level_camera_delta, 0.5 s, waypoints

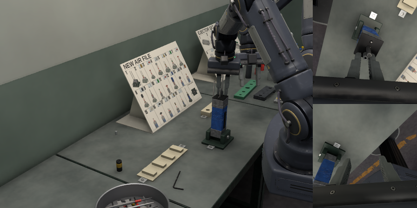R 362 540 1399, 4 94 -34, 99 0 13, 55. L 233 522 1275, 0 100 -1, -96 0 26, 14. Base. Camera 721, -1 41 91, 100 2 0

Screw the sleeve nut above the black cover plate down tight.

R500500501 L505500495500632499509 B500500500
